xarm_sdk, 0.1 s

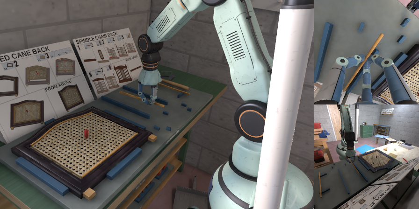R 402 -136 88, -5 -3 -100, 5 100 -4, 2, tips 0 -13 146, 6 4 146, -6 4 147. Base. Camera -36 680 586, 38 -79 -48, -87 -48 10
arm.set_servo_cartesian([401.8, -135.9, 88.0, -177.9, -3.0, 177.3])
arm.set_gripper_position(14)
arm.move_thumb(0.0, -13.0, 146.4)
arm.move_index(6.2, 4.1, 146.2)
arm.move_middle(-5.8, 4.0, 146.5)
base.move(0.0, 0.0, 0.0)

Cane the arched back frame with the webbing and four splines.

arm.set_servo_cartesian([404.0, -83.1, 88.2, -177.7, -3.9, 177.2])
arm.set_gripper_position(0)
arm.move_thumb(0.0, -6.2, 143.5)
arm.move_index(-2.9, -1.6, 140.4)
arm.move_middle(3.3, -1.6, 140.7)
